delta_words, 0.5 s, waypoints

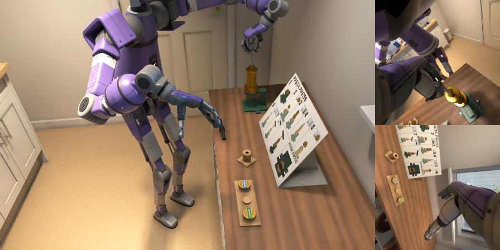R -24 643 805, 25 72 -65, 94 0 35, 96, tips 15 -12 123, 21 106 124, 4 106 125, -13 107 122. L 240 690 1432, 0 100 -1, 99 0 -12, 22, tips 15 -27 124, 24 -64 126, 6 -64 125, -10 -42 56. Base. Camera 1014, -6 61 79, 100 9 0

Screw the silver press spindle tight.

R right 0t500500500 L away 1 ccw 49 open 9t500503500i500493500m500494500r500502507
